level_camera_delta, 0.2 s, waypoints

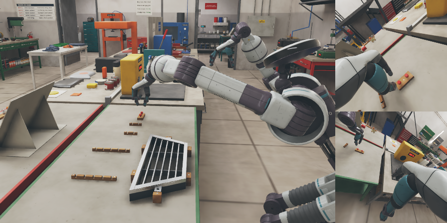R 362 294 1922, 0 100 0, -91 0 42, 119, tips 21 -14 152, 30 130 154, 6 130 155. L -161 503 1713, 0 100 0, 95 -1 -32, 12, tips 21 -35 153, 23 -81 155, 9 -54 93. Base. Camera 1489, 0 31 95, 100 0 0

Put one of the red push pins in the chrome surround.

R500500500500500500500t500500500i500500500 L495525550500473501501t500500500i500500500m500500500 B500500500
